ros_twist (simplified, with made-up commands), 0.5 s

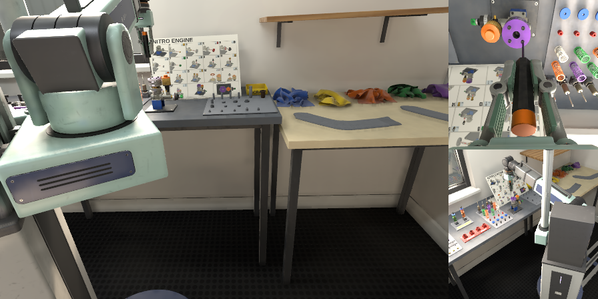R 280 544 1085, 0 0 -100, -91 41 0, 17. Base. Camera 68 -543 1161, 39 81 -44, 89 -45 -5

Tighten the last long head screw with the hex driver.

twist: {linear: {x: 0.000, y: 0.000, z: 0.000}, angular: {x: -0.01, y: 0.00, z: 2.21}}
gripper: {position: 0.000}
cmd_vel: {linear: {x: 0.000, y: 0.000}, angular: {z: 0.000}}
